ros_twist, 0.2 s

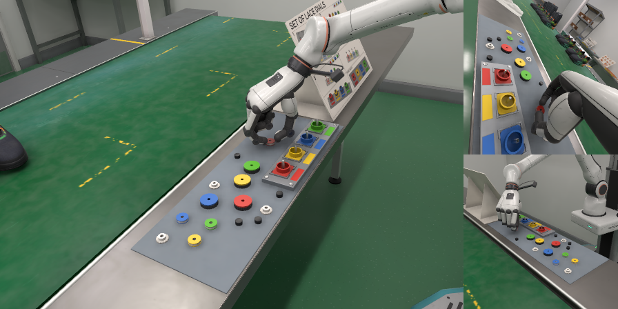R 708 129 7, 3 3 -100, 54 84 4, 7, tips 24 45 155, 25 84 157, 9 62 97, -14 58 87, -30 57 79. Camera 183 839 551, 57 -61 -55, -76 -65 -6

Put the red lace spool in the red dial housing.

twist: {linear: {x: -0.016, y: 0.016, z: 0.091}, angular: {x: 0.00, y: 0.00, z: -0.19}}
gripper: {position: 0.000}
thumb: {thumb_x: 0.000, thumb_y: 0.000, thumb_z: 0.000}
index: {index_x: 0.000, index_y: 0.000, index_z: 0.000}
middle: {middle_x: 0.000, middle_y: 0.000, middle_z: 0.000}
ring: {ring_x: 0.000, ring_y: 0.000, ring_z: 0.000}
little: {little_x: 0.000, little_y: 0.000, little_z: 0.000}
